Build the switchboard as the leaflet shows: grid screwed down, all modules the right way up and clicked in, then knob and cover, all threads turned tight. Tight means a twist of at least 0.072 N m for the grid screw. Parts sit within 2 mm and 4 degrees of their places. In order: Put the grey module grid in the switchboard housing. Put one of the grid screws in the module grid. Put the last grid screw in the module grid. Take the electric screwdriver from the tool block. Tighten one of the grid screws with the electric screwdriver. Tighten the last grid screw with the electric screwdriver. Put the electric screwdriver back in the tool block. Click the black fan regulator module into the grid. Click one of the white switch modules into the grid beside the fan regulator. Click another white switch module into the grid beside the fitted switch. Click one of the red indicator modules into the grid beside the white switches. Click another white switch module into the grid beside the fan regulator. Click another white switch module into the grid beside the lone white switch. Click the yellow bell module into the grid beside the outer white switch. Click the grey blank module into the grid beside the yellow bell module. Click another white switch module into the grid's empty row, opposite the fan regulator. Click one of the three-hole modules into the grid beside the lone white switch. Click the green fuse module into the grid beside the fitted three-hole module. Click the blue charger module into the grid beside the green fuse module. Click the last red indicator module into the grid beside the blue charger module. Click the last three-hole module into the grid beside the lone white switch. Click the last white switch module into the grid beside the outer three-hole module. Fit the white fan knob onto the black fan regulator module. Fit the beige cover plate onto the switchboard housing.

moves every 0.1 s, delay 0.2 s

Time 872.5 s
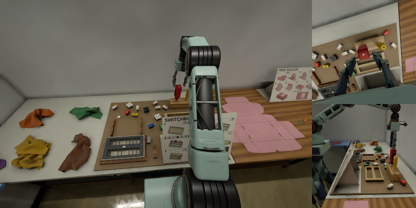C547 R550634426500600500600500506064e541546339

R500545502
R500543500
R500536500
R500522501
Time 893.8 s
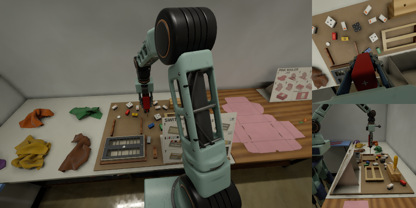C547 R494640384501600499599499510041e518521314

R545497536500501499500
R545496536
R545496537
R545496536
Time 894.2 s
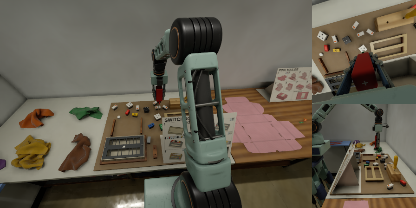C547 R511639397501600499600499509041e526526322

R546496536501501500500
R545497536
R543498535
R537501531
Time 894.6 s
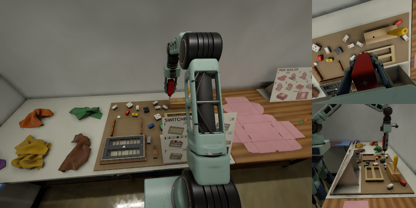C547 R535637415502600499600499508041e534535332

R526507522
R515512512
R505509505
R501503501
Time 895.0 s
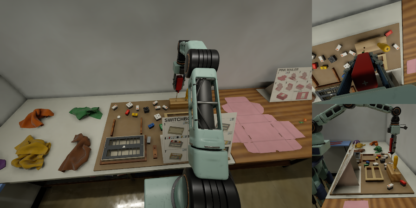C547 R549640427501600499600499507041e542549341

hold
R500499500500501500500
hold
hold
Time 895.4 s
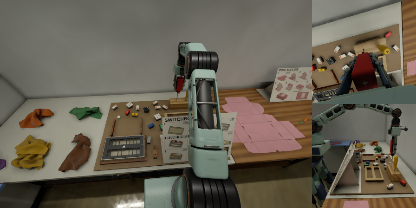C547 R550642428502600499600498507041e542551342

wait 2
R499501500
R498503500
R499504500
R500504500
